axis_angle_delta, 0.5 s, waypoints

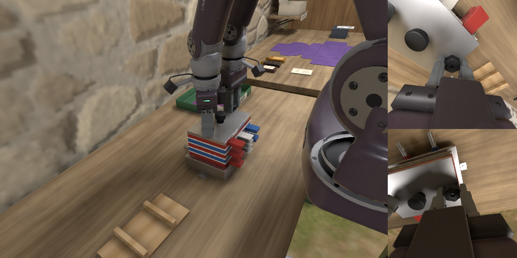R 393 -122 965, -1 0 -100, -6 -100 0, 32. L 393 22 965, 0 0 -100, -53 85 0, 31. Base. Camera 109 478 1324, 49 -67 -56, -83 -55 -6

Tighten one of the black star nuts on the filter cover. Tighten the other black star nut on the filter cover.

right position: 0.2 -0.1 0.0; rotation: 0.01 -0.03 1.00 17.7; gripper: 4.4
left position: -0.2 0.0 0.0; rotation: 0.01 0.04 1.00 17.7; gripper: 4.4
base: 0.0 0.0 0.0
